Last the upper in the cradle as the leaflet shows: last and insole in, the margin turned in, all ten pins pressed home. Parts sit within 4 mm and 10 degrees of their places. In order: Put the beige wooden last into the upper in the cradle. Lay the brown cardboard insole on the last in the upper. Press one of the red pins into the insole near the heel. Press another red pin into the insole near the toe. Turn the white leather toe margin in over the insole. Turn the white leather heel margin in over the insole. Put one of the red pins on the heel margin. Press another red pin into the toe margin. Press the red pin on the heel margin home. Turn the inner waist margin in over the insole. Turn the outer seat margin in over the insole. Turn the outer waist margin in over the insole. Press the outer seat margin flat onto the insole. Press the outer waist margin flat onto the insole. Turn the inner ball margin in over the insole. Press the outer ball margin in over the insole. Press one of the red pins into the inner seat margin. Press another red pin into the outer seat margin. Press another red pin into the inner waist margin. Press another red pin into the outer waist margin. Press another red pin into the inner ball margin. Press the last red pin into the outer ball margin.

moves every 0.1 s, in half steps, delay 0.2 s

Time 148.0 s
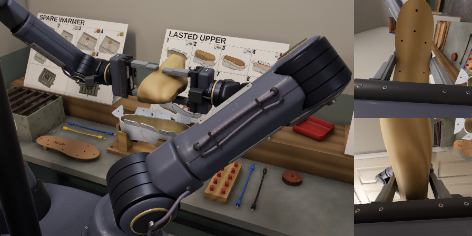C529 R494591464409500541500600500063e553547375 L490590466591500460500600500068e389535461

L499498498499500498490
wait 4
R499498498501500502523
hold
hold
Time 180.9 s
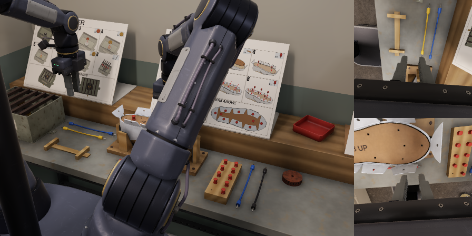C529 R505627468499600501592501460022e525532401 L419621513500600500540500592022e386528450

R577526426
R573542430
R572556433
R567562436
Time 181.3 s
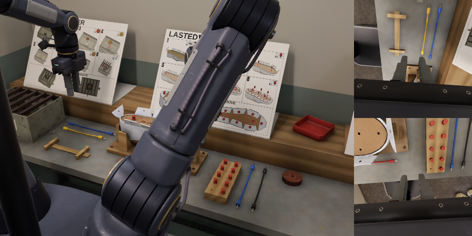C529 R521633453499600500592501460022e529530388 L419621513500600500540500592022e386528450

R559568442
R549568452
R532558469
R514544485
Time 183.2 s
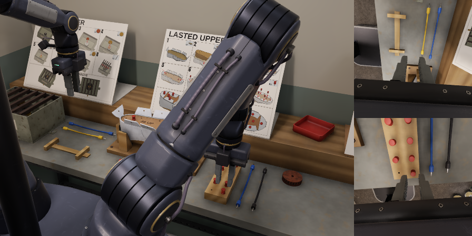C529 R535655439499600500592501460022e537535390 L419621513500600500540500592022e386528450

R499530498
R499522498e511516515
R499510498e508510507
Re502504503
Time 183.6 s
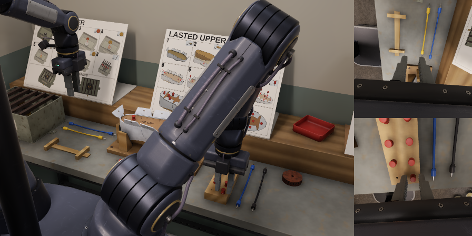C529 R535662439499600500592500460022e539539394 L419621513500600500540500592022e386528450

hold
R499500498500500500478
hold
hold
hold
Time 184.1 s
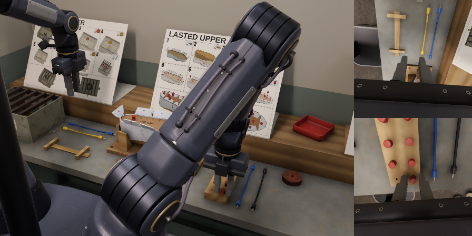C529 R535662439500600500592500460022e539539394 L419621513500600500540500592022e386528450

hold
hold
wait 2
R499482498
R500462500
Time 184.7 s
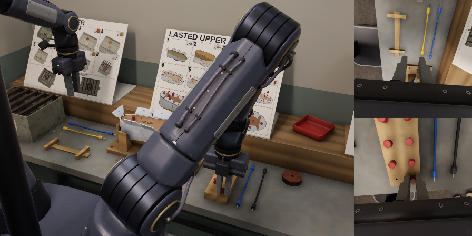C529 R535662439500600500592500460011e539539394 L419621513500600500540500592022e386528450

R495434506
R489414515
R476408532
R465414548
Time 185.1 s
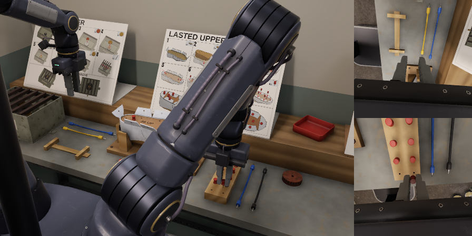C529 R534649441500600500592500460011e535533387 L419621513500600500540500592022e386528450

R458416558
R455420560
R453432564
R450444571
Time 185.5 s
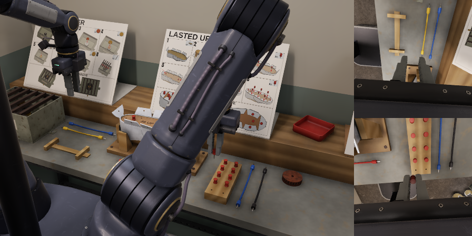C529 R527631452500600500592500460011e530530387 L419621513500600500540500592022e386528450

R444464580
R439480586e490526574
R438494585e484532581
R441502582502500499500e476534579
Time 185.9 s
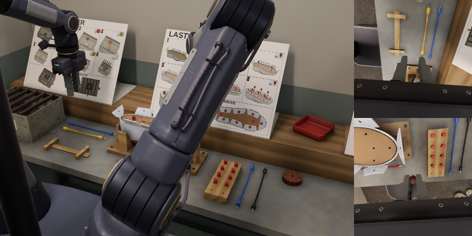C529 R515623469499600500592500460011e527533399 L419621513500600500540500592022e386528450

R447520573e475538575
R456538559
R478544531
R494536509
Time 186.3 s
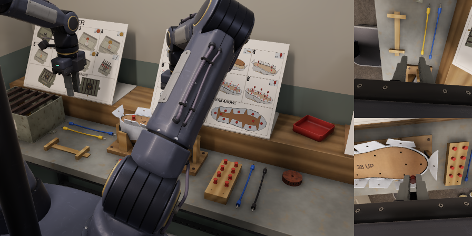C529 R504627485500600499592500460011e522540415 L419621513500600500540500592022e386528450

R499522498
R500508497
hold
hold
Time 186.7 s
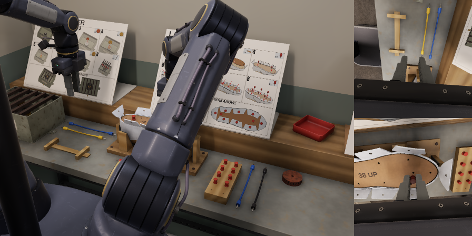C529 R503633487500600500592500460011e522542417 L419621513500600500540500592022e386528450

hold
hold
R502498496
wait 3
R500506497
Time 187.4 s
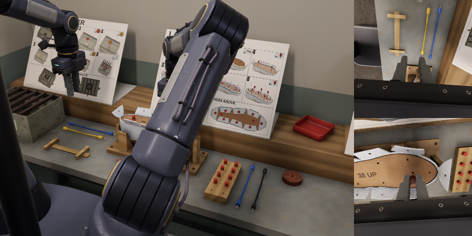C529 R503632487500600500592500460011e522542417 L419621513500600500540500592022e386528450

R500514497
R500518497
R499516498
R499510498
hold
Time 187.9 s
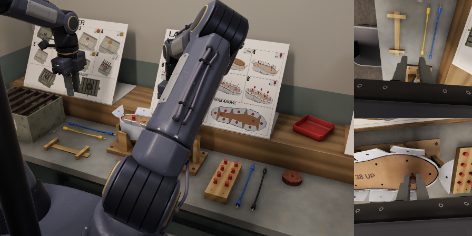C529 R503635487500600500592500460011e522543418 L419621513500600500540500592022e386528450

hold
hold
R500520497
R500538497
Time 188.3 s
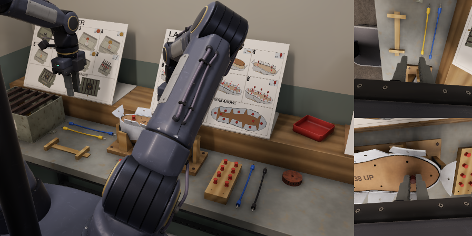C529 R503637487500600500592500460011e522543418 L419621513500600500540500592022e386528450

R502530499
R502520496
hold
R502518496
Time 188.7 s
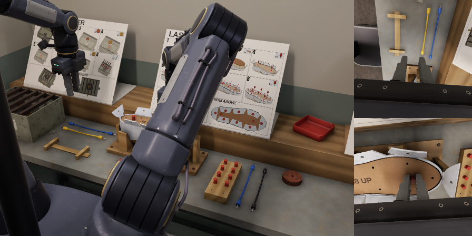C529 R503639487500600501592500460011e522545420 L419621513500600500540500592022e386528450

R502516496
R502506496
R502494496
R502492496
hold
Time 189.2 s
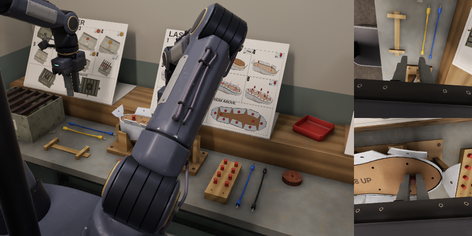C529 R503639487500600500592500460011e522545419 L419622513500600500540500592022e386528450

hold
hold
R503496498500500500511
hold
hold
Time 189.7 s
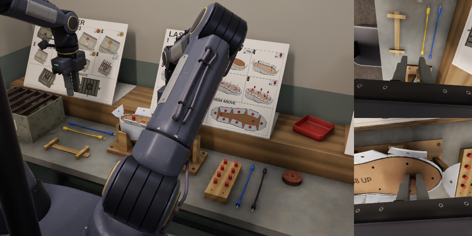C529 R503639487500600500592500460011e522544419 L419621513500600500540500592022e386528450

R500496497
R499494498
R499482498
R503468498 L503498498
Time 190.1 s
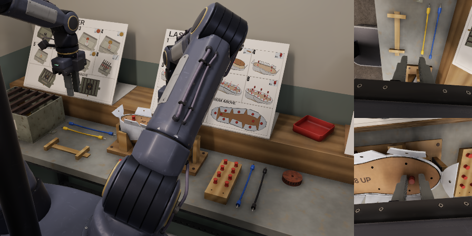C529 R503639487500600500592500460022e522544419 L419621513500600500540500592022e386528450

R516448491 L515502497
R531440482 L534506495
R560458471 L562512494
R583486462 L587516494
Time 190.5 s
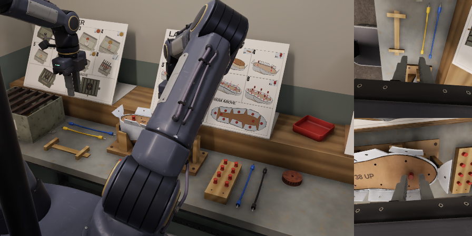C529 R506631486500600500592500460022e523540414 L421622513500600500540500592022e387528451

R591502458e542496459 L601520493
R585508460 L601522493
R553528474 L577532493
R519544489 L552544494
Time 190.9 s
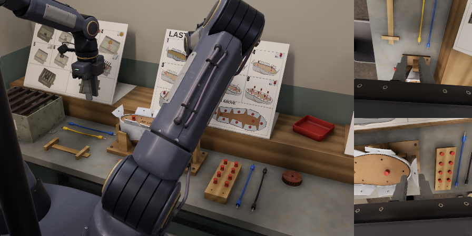C529 R522628478500600500592500460022e531538405 L439626512500600500540500592022e398532457

R482536503 L539540492
R464516511 L535530487
R456508515 L536516481
R463510514 L537510480
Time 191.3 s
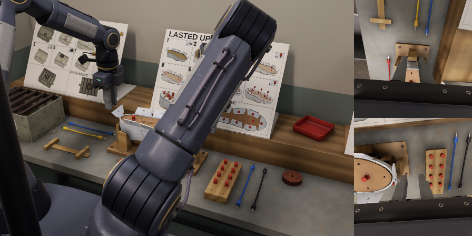C529 R524635477500600500592500460022e531540407 L452634510500600500540500592022e405535461

R474512509 L531512485
R482514506 L523516488
R490514503 L511514492
R493512500 L505512494
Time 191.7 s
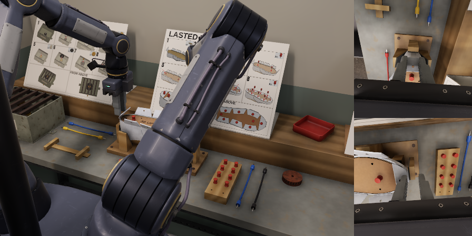C529 R518637479500600500592500460022e529542411 L458637507500600500540500592022e410537461

hold
R497504500 L500502500
hold
hold
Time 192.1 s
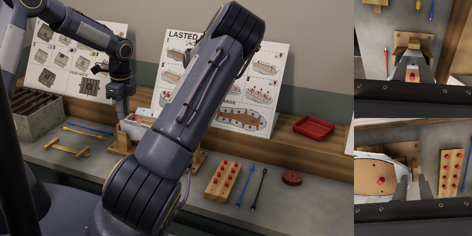C529 R517639480500600500592500460021e529542412 L459639506500600500540500592022e411537462

R497490500 L500486500
R498474497 L497470500
R503446490 L476452500
R509432479 L451444504
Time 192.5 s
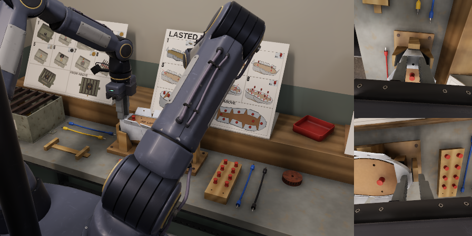C529 R517638480500600500592500460022e529541411 L459637507500600500540500592022e410536461

R521452450 L424452508
R535486425 L408468513
R542516415 L401476513
R539538417 L399476514
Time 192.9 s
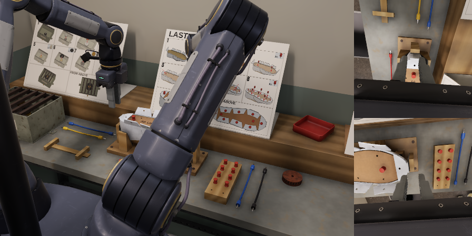C529 R521628471500600500592500460022e529535400 L445627509500600500540500592022e399531456

R533558426e522502469 L401478513
R530570439 L408480513
R522578452 L433486509
R518578460 L455490506
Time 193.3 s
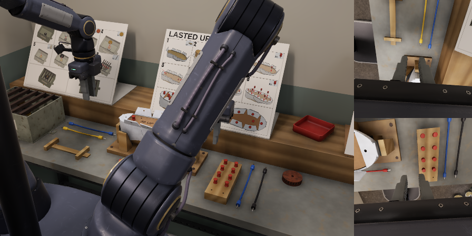C529 R528637457500600500592500460022e533534392 L427623511501600500540500592022e388528452

R511560477 L480494500
R505540489 L492496499
R499518496
R499504498
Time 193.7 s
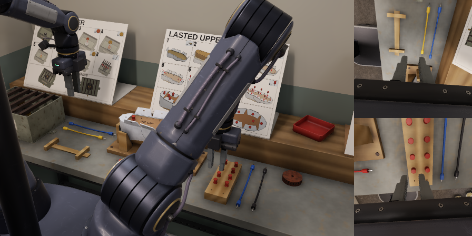C529 R531652450500600500592500460022e536537396 L419621513500600500540500592022e385528450

hold
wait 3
R497500500
hold
hold
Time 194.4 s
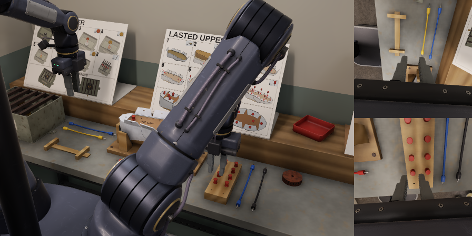C529 R531653450500600500592500460022e536538396 L419621513500600500540500592022e385528450

hold
R500506500
R500516500
R500528497
R500534497
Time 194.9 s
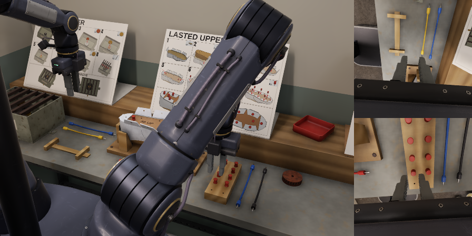C529 R531655451500600500592500460022e537539397 L419621513500600500540500592022e385528450

R499530498
R500520500
R499510498
R500504497
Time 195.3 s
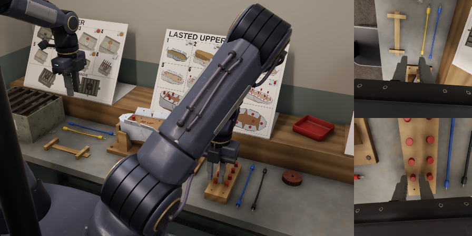C529 R531661451500600500592500460022e538542401 L419621513500600500540500592022e385528450

hold
R499498498500500500478
R499498498
hold
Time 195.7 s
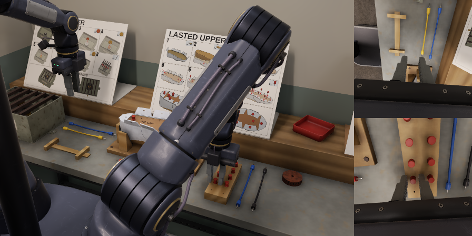C529 R531662450500600500592500460022e538542402 L419621513500600500540500592022e385528450

hold
hold
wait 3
R499482498
R499462498
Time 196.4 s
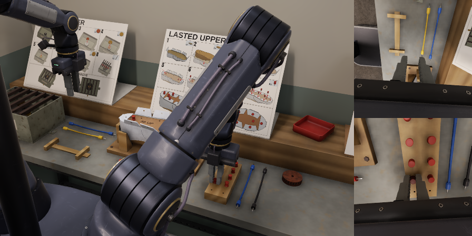C529 R531662450500600500592500460011e538542402 L419621513500600500540500592022e385528450

R496432501
R490410507
R479398515
R469400522e479472471
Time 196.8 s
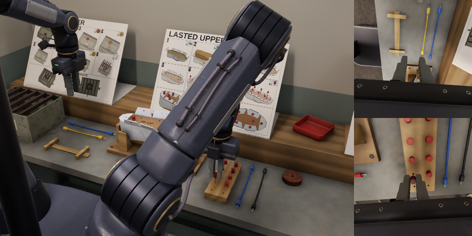C529 R531652451500600500592500460011e535536395 L419621513500600500540500592022e385528450

R460404529e480480483
R453410534
R439432545
R426456554
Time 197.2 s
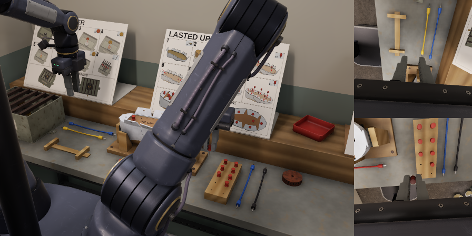C529 R524631456500600500592500460011e530530390 L419621513500600500540500592022e385528451

R417480563
R414492565
R414500565
R411500565
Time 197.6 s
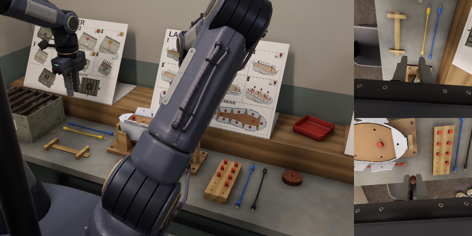C529 R508623469500600500592500460011e525532401 L419621513500600500540500592022e385528451

R414500565
R415500564
R414500565e452538570
R414498562e448542568
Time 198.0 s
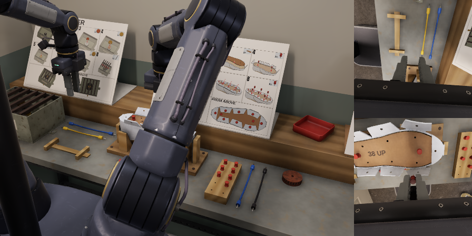C529 R490623483500600500592500460011e515538416 L419621513500600500540500592022e385528450

R414498565
R417502563
R424518555
R439532545
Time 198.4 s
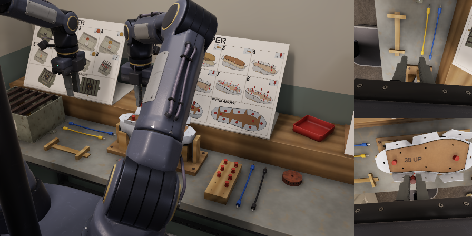C529 R472623497500600499592500460011e503547430 L418621513500600500540500592022e385528450

R464540526
R490536507
R503520498
hold
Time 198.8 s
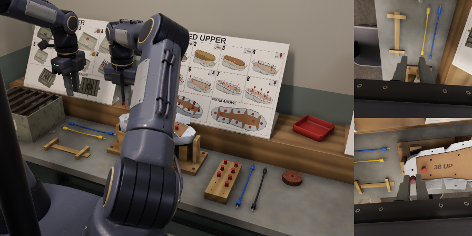C529 R461631506500600500592500460011e495555437 L418621513500600500540500592022e385528450

R500500497
hold
hold
hold
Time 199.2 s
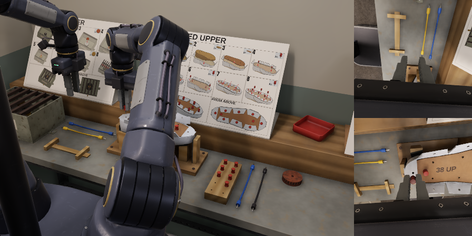C529 R461632506500600500592500460011e495555437 L418621513500600500540500592022e385528450

R502498496
R504498495
hold
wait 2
R500508497
